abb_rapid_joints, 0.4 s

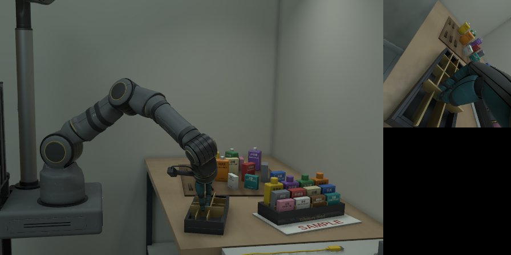R joints 17 46 -39 79 61 92 -135, 447 -215 56, 4 5 -100, 38 92 6, 0, tips 13 33 105, 18 45 105, 4 47 105. Torso joints 517. Base. Camera 170 -1405 470, 19 97 -16, 98 -19 2
MoveAbsJ [17.0,45.9,-39.1,79.4,61.4,91.9,-134.5], vmax, fine, tool0;
g_MoveTo 0.1;
Set_thumb [13.0,33.3,104.9];
Set_index [17.9,45.3,105.5];
Set_middle [3.6,46.7,105.3];
Set_torso [516.9];
Set_base [0.0,0.0,0.0];

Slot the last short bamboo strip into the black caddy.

MoveAbsJ [17.1,46.2,-38.9,79.6,61.5,91.6,-134.8], vmax, fine, tool0;
g_MoveTo 0.0;
Set_thumb [13.4,37.5,103.7];
Set_index [17.6,42.1,104.3];
Set_middle [3.6,45.7,104.8];
Set_base [0.0,0.1,0.0];
